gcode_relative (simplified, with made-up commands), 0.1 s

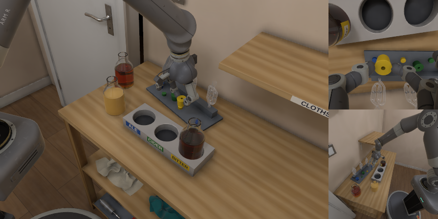R 483 -407 159, 13 -8 -99, 61 79 1, 28, tips 0 -27 175, 30 99 174, 0 24 177, -30 103 173. Base. Camera -238 -528 754, 72 18 -67, 27 -96 3

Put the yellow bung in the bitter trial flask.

G91 G1 X-19.4 Y2.0 Z14.7 A-0.1 B0.2 C-1.9 S13.2
M100 (ring) 0.0 -1.5 0.6
